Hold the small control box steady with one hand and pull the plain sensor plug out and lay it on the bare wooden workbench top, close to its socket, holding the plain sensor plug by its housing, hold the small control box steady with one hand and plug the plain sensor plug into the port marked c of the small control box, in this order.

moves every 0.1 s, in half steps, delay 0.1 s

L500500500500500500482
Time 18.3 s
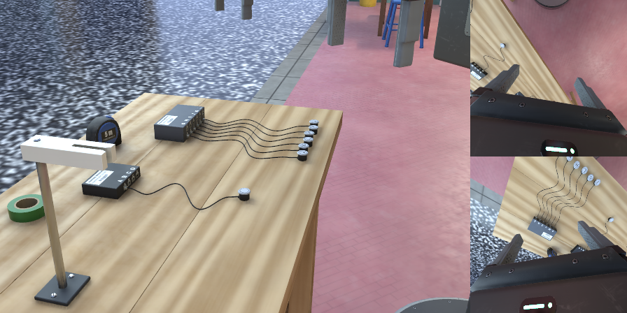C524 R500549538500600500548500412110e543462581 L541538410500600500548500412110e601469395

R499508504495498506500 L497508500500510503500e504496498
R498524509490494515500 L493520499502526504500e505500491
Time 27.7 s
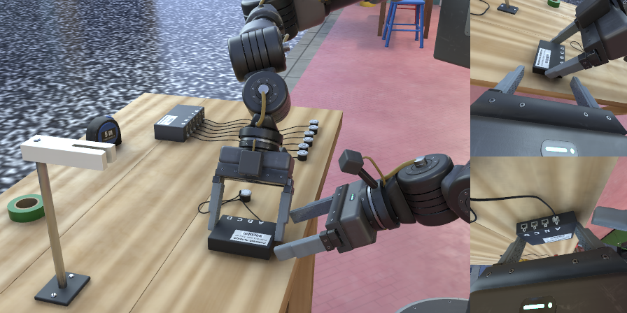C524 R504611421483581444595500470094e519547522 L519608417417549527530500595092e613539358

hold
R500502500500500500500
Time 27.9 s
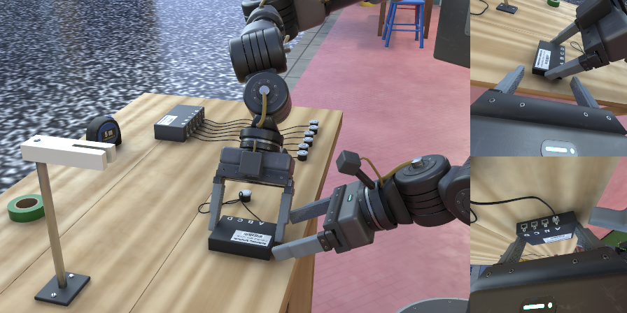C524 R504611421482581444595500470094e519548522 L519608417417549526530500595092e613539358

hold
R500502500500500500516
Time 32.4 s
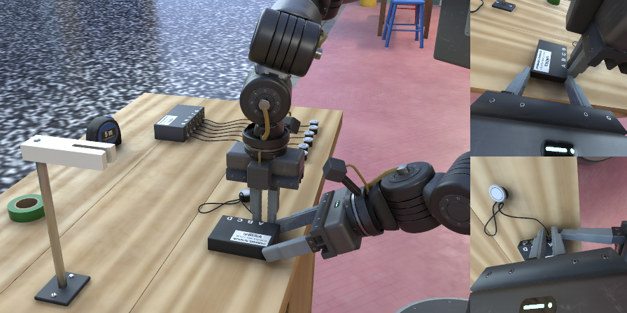C524 R512613431500600500595500469013e537526484 L515611418417549527531500595069e610542361

hold
hold
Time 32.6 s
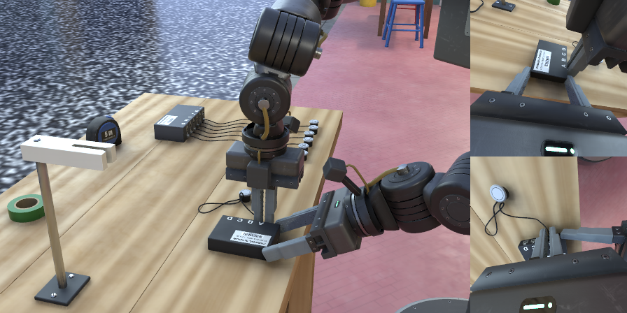C524 R512612431500600500595500469006e537526484 L515611418417549527531500595069e610542361

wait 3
R502500501 L498500499
R502500504 L498500496
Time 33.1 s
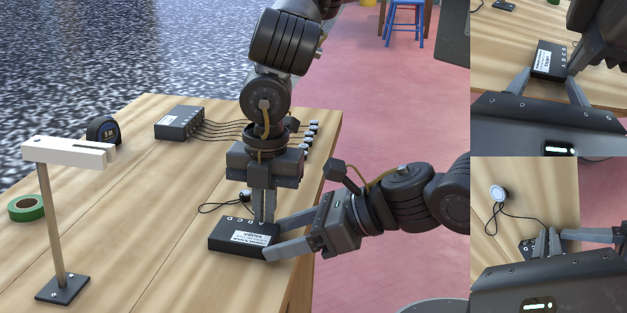C524 R512612431500600500595500469006e537526484 L515611418417549527531500595069e610542361

R503500505 L498500496500498500500
R504500508 L498500493
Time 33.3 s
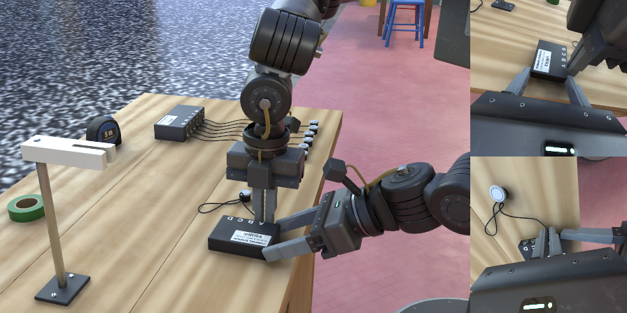C524 R512612431500600500595500469006e536526484 L515611418417549528532500595069e610541361

R504500511 L498500493500496500500
R504500514e488488511
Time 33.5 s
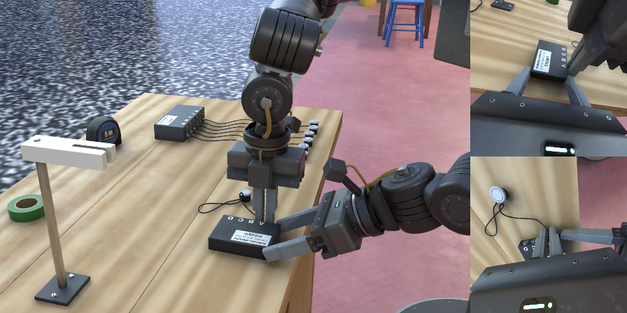C524 R513612431500600499595500469006e535526485 L515611418417549528532500595069e610541361

R503500515e487484512 L497500495
R503500515e486486514 L498500499500498500500
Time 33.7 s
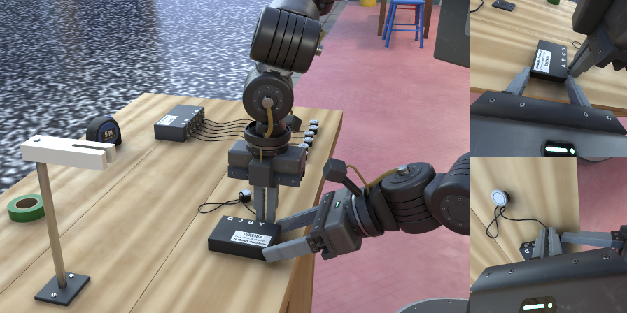C524 R513612432500600500595500469006e534525487 L515611418417549527531500595069e610541361

R503500515 L500500506
R504498517
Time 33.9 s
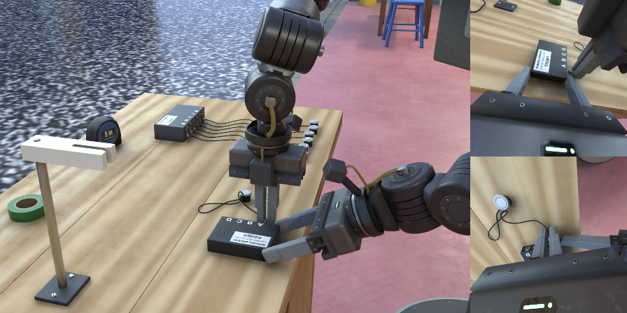C524 R513613434500600500595500469006e533524488 L514611417417549526530500595069e610542361

R504500514
R502500510
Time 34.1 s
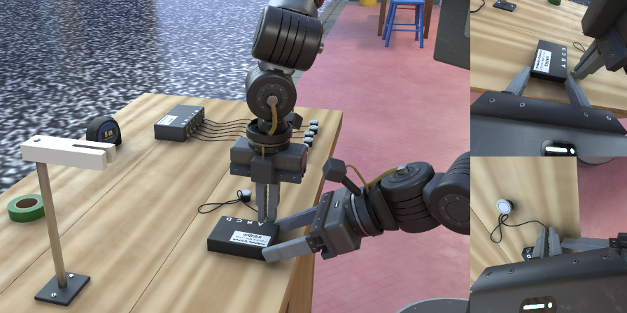C524 R514612435500600500595500469006e531523490 L514611418417549526530500595069e610542361

R502500504
hold
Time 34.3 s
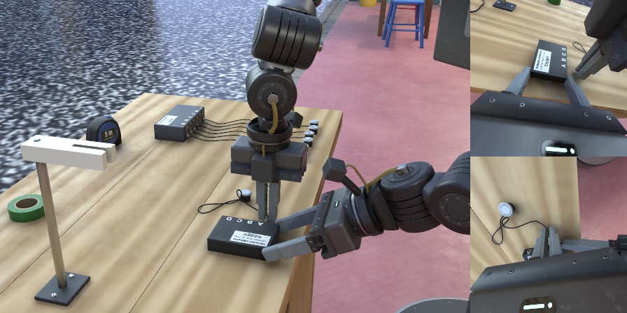C524 R514612436500600500595500469006e530523491 L514611418417549526530500595069e610542361

hold
R494504498
R490508494
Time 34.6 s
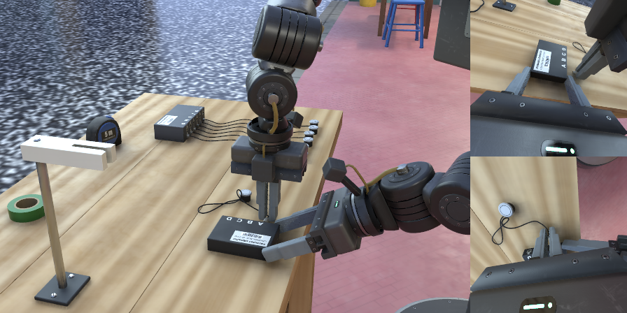C524 R514612436500600500595500469006e530523492 L514611418417549526530500595069e610542361

R492510494
R498508496
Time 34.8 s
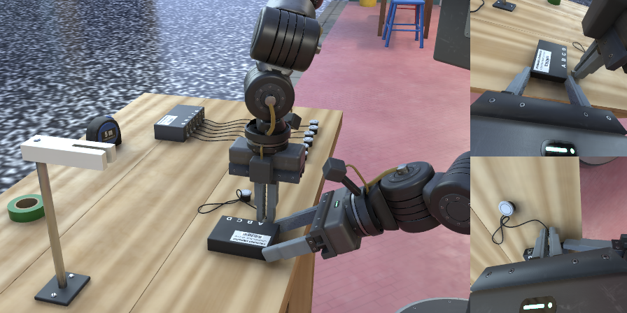C524 R513613436500600500595500469006e531524490 L514611418417549526530500595069e610542361

hold
R500502500
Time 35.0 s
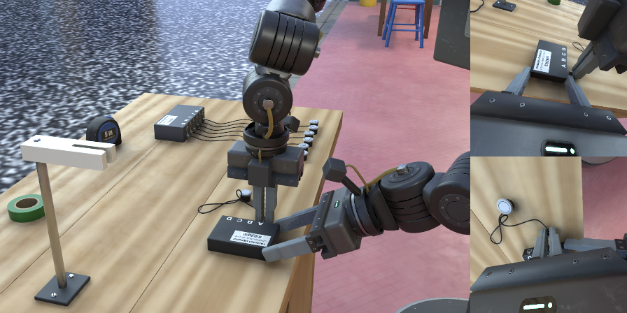C524 R513614435500600500595500469006e532524490 L514611418417549527530500595069e610542361

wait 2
R500500500500500500510
hold
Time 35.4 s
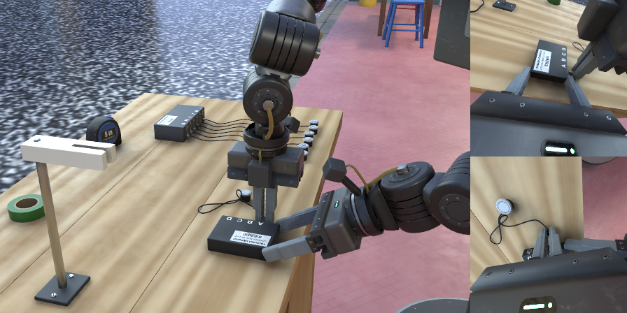C524 R513614435500600500595500469006e532524490 L514611418417549526530500595069e610542361

hold
hold
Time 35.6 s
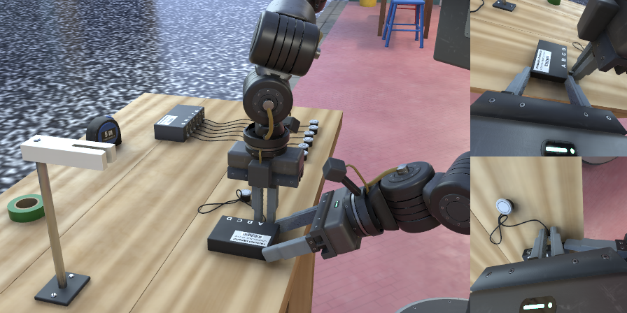C524 R513614435500600500595500469016e532524490 L514611418417549526530500595069e610542361

R500492500500500500514
R500476503
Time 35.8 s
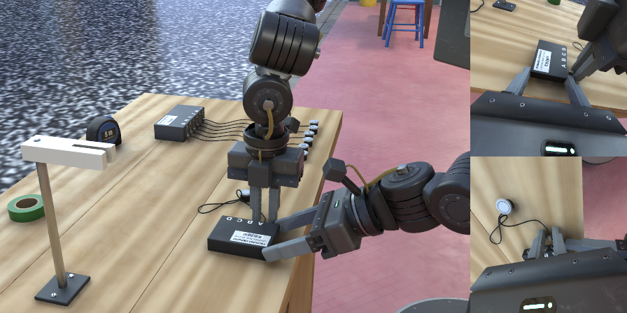C524 R513614435500600500595500469016e532524490 L514611418417549526530500595069e610542361

R500464503
R500462503
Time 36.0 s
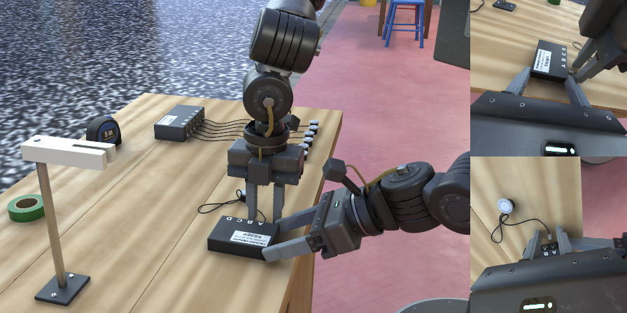C524 R513612435500600500595500469030e531523490 L514611418417549527530500595069e610542361

R500470503e495470506
hold
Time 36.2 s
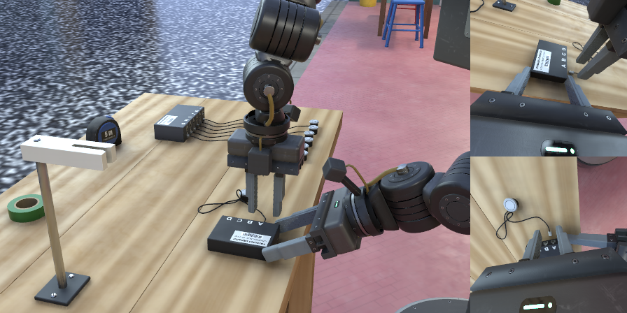C524 R513608436500600500595500469030e531520491 L514611418417549526530500595069e610542361

hold
R503502500500500500500
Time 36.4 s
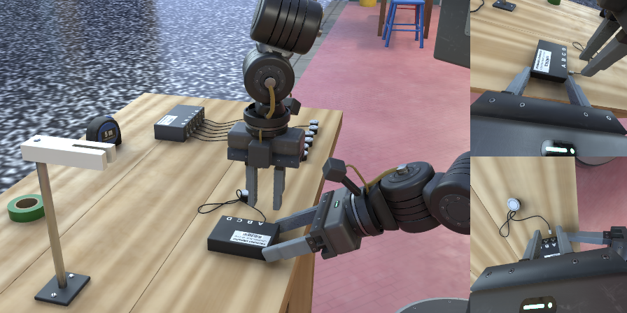C524 R513606436500600500595500469030e531518491 L514611418417549527530500595069e610541361

hold
hold
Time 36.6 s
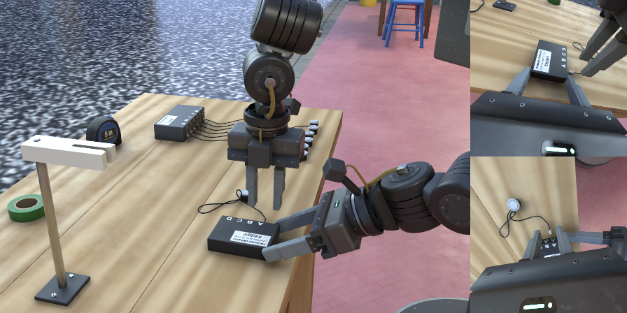C524 R513607436500600500595500469030e531518491 L514611418417549526530500595069e610542361

R498518499500500500497
R498536496
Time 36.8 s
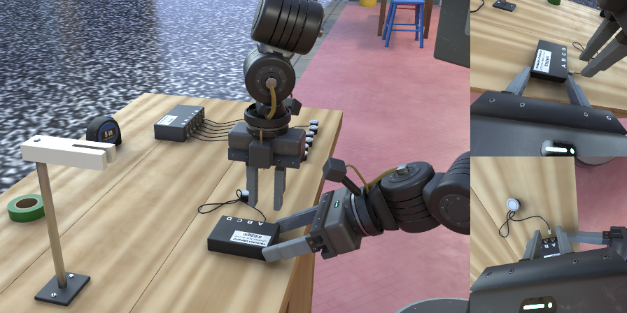C524 R513607436500600500595500469030e531518491 L514611418417549526530500595069e610541361

R500540497500498500497
R498528499
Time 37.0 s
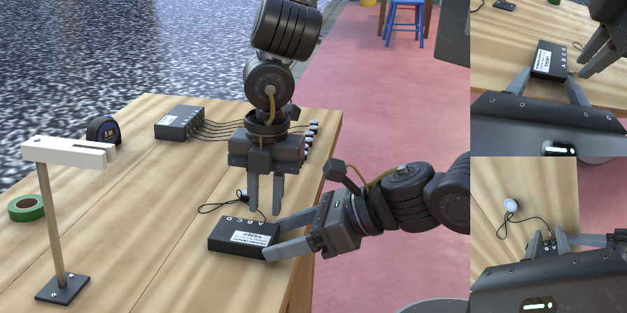C524 R513610436500600500595500469027e531521490 L514611418417549526530500595069e610542361

R497514500500500500497
R500504500
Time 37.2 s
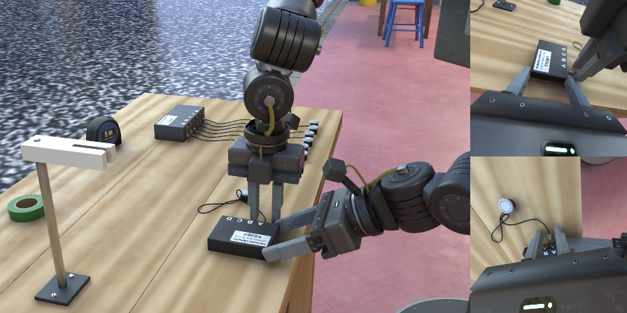C524 R513613435500600500595500470024e532523490 L514611418417549526530500595069e610541361

R502502501500500500497
R500500500
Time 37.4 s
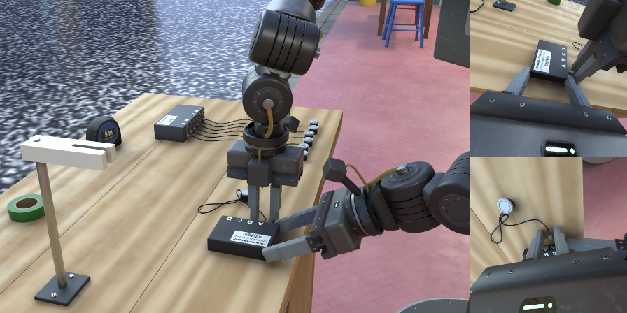C524 R513614435500600500595500470021e532523490 L514611418417549526530500595069e610542361

R500500500500500500497
hold
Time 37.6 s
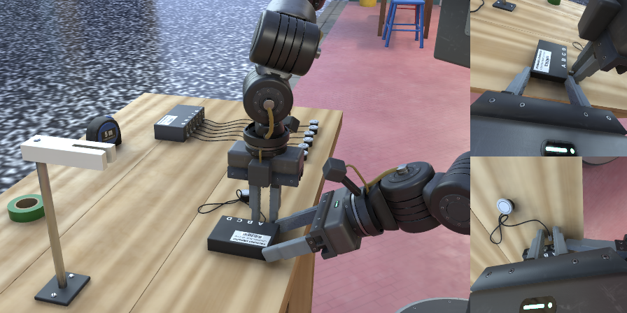C524 R513614435500600500595500470018e532523490 L514611418417549526530500595069e610542361

R500500500500500500497
hold
